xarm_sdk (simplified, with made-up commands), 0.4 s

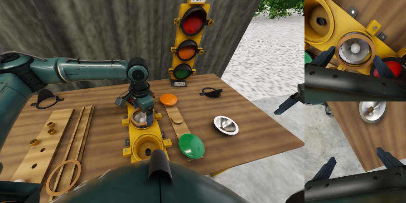R 319 -448 1021, -1 0 -100, 100 4 -1, 110. L 398 64 950, -1 0 -100, 79 62 -1, 103. Base. Head 3 44. Camera 111 4 1306, 72 4 -69, 5 -100 0
right.set_servo_cartesian([319.1, -448.2, 1020.7, -179.6, -0.1, 92.4])
right.set_gripper_position(850)
left.set_servo_cartesian([398.2, 63.7, 949.8, -179.7, -0.6, 128.0])
left.set_gripper_position(798)
base.move(0.0, 0.0, 0.0)
head.move(3.0, 43.9)

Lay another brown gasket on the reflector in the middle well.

right.set_servo_cartesian([319.1, -448.1, 1020.7, -179.6, -0.1, 92.4])
left.set_servo_cartesian([398.2, 64.7, 934.1, -179.7, -0.6, 128.0])
left.set_gripper_position(779)
base.move(-0.1, 0.0, 0.0)
